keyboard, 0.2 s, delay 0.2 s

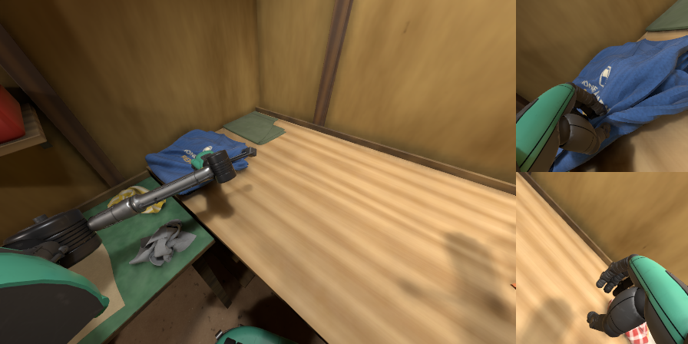R 517 289 167, 9 98 19, 40 -20 89, 38, tips 15 20 124, 21 73 125, 4 73 125, -13 74 122, -28 76 110. L -182 408 453, -21 94 28, 55 35 -76, 3, tips 17 -46 120, 22 -64 126, 4 -64 125, -13 -61 122, -27 -59 109. Base. Head 17 34. Camera 1282, -3 67 74, 100 4 0

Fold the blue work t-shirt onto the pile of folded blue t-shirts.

L> d14 r2 s9 x3
